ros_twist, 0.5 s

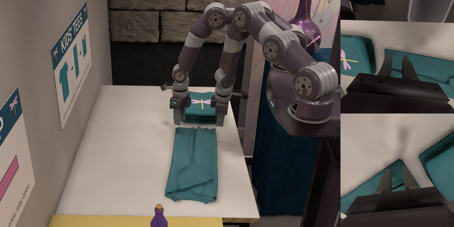R 481 -206 59, -1 0 -100, -42 -91 0, 32. L 309 -153 97, 0 -21 -98, 9 97 -21, 29. Base. Camera 435 1358 967, 5 -87 -49, -100 -6 2

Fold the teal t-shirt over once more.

right_twist: {linear: {x: 0.000, y: 0.000, z: 0.000}, angular: {x: 0.00, y: 0.00, z: 0.00}}
right_gripper: {position: 0.032}
left_twist: {linear: {x: 0.008, y: -0.062, z: -0.014}, angular: {x: -0.07, y: 0.09, z: 0.00}}
left_gripper: {position: 0.029}
cmd_vel: {linear: {x: 0.000, y: 0.000}, angular: {z: 0.000}}
